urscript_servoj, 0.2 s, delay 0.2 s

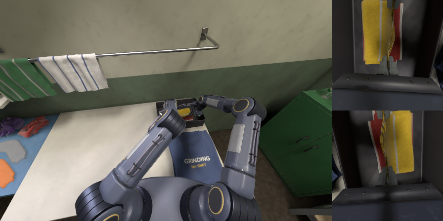R joints 16 64 14 65 -23 41 -98, 652 -204 864, 21 27 -94, 95 16 26, 4. L joints -45 87 -53 62 58 41 -89, 632 -71 865, 29 -18 -94, -95 -15 -26, 4. Torso joints 592. Base. Head 0 49. Camera 53 -2 1603, 66 0 -75, 0 -100 0
servoj([0.2741, 1.1251, 0.2504, 1.1278, -0.4029, 0.7085, -1.7165]) # right
rq_move(245) # right
servoj([-0.7825, 1.5204, -0.9166, 1.0754, 1.0179, 0.7196, -1.5582]) # left
rq_move(245) # left
set_torso([0.592])
set_base([0.000, 0.000, 0.0000])
set_head([-0.0011, 0.8513])

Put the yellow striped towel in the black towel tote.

servoj([0.2749, 1.1260, 0.2514, 1.1256, -0.4020, 0.7108, -1.7179]) # right
rq_move(185) # right
servoj([-0.7832, 1.5203, -0.9171, 1.0763, 1.0169, 0.7209, -1.5576]) # left
rq_move(185) # left
set_base([0.000, 0.000, -0.0001])
set_head([0.0012, 0.8507])
